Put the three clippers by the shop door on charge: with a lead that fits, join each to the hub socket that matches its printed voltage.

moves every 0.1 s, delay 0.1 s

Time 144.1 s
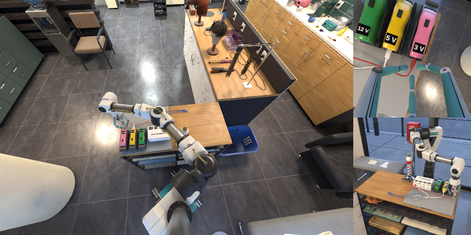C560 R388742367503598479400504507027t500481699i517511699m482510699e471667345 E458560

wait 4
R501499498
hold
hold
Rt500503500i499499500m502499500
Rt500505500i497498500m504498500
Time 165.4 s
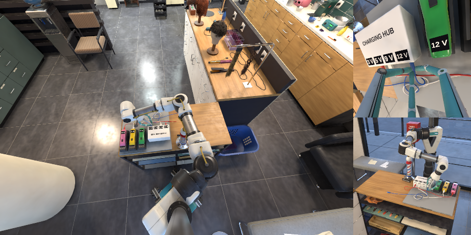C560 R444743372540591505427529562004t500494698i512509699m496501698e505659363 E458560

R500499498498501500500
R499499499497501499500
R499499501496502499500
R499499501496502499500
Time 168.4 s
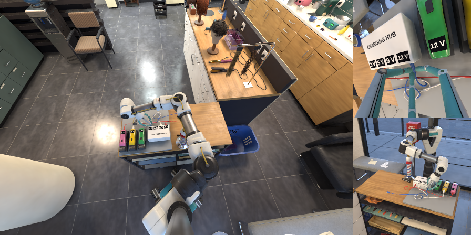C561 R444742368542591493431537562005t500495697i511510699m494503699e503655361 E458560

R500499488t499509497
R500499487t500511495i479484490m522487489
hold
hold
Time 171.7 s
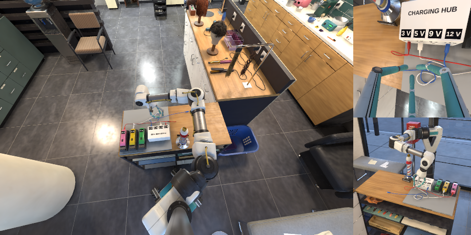C560 R467734390530595495407531520027t500480699i517510700m483510699e532650367 E458560

R550505517493467510500e560503494
R551504517493467510500
R551503517494467510500
R553504518495467509500
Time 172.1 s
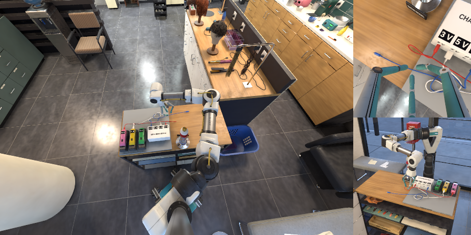C560 R484735396520598496404519480027t500480699i517510700m483510699e554651363 E458560

R554505519496466509500
R554504520497466509500
R555504520498466509500
R554505521499467509500
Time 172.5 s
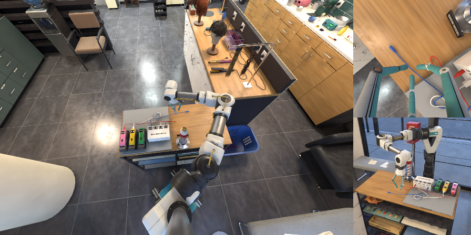C560 R502738404510600498418507443027t500480699i517510700m483510699e572654356 E458560

R550505520500469508500
R543504517500473506500
R532502513501480504500
R522501508501487503500
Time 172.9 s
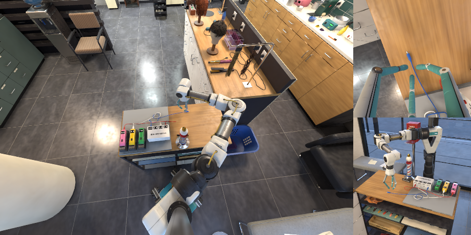C560 R517740411501600500441501419027t500480699i517510700m483510699e584655349 E458560

R511500504501493502500
hold
hold
hold
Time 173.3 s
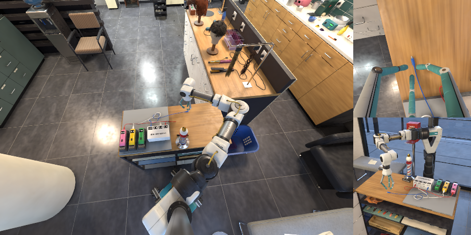C560 R520740412500600500446500416027t500480699i517510700m483510699e586656348 E458560

R500498498
R500499498
R500502498
R500506498500501500500
R499514498500502500500
R499521497500503499500
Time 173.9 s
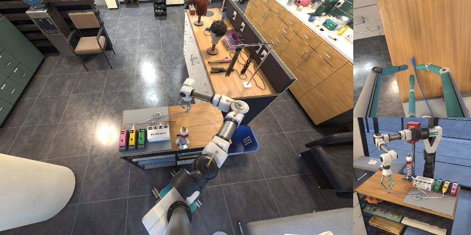C560 R520742412500600500445500416027t500480699i517510700m483510699e585656348 E458560

R499525497500503499500
R499524497500503500500
R500520498
R500516498
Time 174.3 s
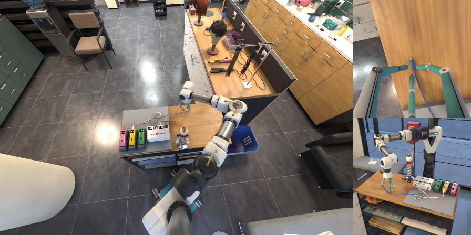C560 R519750411500600500443500418027t500480699i517510700m483510699e584657349 E458560

R500511498500500500500
R500507498
R500503499
hold
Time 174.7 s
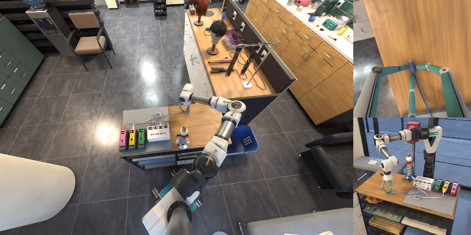C560 R519754411500600500442500418027t500480699i517510699m483510699e584658349 E458560

hold
Rt500502500i498499500m502499500
Rt500504500i496498500m504498500
Rt500504500
Rt500504500i496498500m504498500
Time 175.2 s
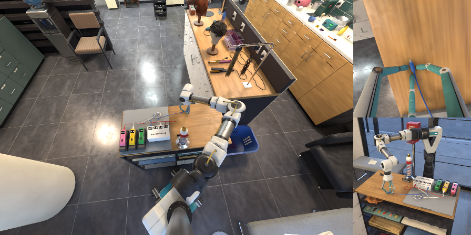C560 R519754412500600500442500418022t500483699i516509699m485509699e583658350 E458560

Rt500504500i496498500m504498500
Rt500504500i496497500
Rt500504500m504498500
Rt500505500i501500500m504498500
